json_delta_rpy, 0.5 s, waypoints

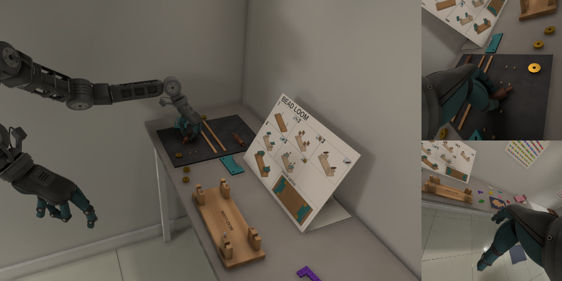R 433 -155 298, 0 0 -100, 100 0 0, 96, tips 15 -12 123, 24 105 124, 6 106 125, -10 40 66. L 532 589 36, -16 3 -99, -97 18 17, 16, tips 15 -30 124, 24 -61 126, 6 -61 125, -10 -41 59. Base. Camera 826 -644 866, -13 82 -56, 99 16 0

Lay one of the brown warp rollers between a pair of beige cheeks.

{"right": {"position": {"x": -0.1, "y": 0.3, "z": 0.0}, "thumb": {"thumb_x": -0.1, "thumb_y": 0.3, "thumb_z": 0.1}, "index": {"index_x": -0.6, "index_y": 0.2, "index_z": -0.1}, "middle": {"middle_x": -0.1, "middle_y": 0.0, "middle_z": 0.0}, "ring": {"ring_x": 0.0, "ring_y": 0.0, "ring_z": -0.1}}, "left": {"position": {"x": 5.8, "y": -85.3, "z": 53.4}, "rotation": {"roll": -0.2, "pitch": -1.1, "yaw": -4.4}, "grip": 0.02, "thumb": {"thumb_x": 0.9, "thumb_y": -10.7, "thumb_z": -2.9}, "index": {"index_x": -0.6, "index_y": 4.6, "index_z": -1.6}, "middle": {"middle_x": -0.3, "middle_y": 5.7, "middle_z": -2.2}, "ring": {"ring_x": 0.0, "ring_y": -1.3, "ring_z": -2.0}}, "base": {"forward": 0.1, "left": 0.0, "turn_left": 0.0}}
